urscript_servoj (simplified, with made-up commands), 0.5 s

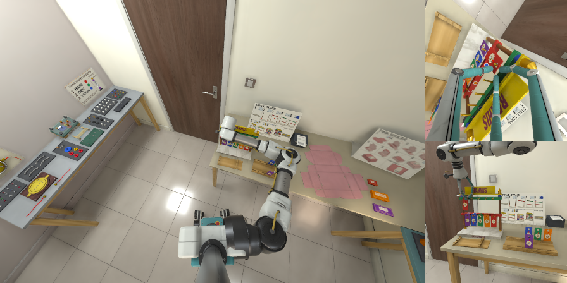R joints 80 36 -87 102 57 -84 82, 701 -147 273, 42 -9 -90, 87 -23 43, 17, tips 0 -15 200, 11 8 198, -13 8 199. Torso joints 466. Base. Camera 48 -11 1197, 53 -1 -85, -3 -100 0
servoj([1.4004, 0.6310, -1.5123, 1.7797, 0.9883, -1.4683, 1.4267])
rq_move(231)
set_thumb([0.000, -0.015, 0.200])
set_index([0.011, 0.008, 0.198])
set_middle([-0.013, 0.008, 0.199])
set_torso([0.466])
set_base([0.000, 0.000, 0.0000])

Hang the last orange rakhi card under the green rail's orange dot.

servoj([1.4083, 0.6088, -1.5542, 1.8678, 0.8979, -1.5341, 1.5710])
rq_move(228)
set_index([0.014, 0.008, 0.200])
set_middle([-0.013, 0.008, 0.200])
set_base([0.000, 0.000, 0.0001])
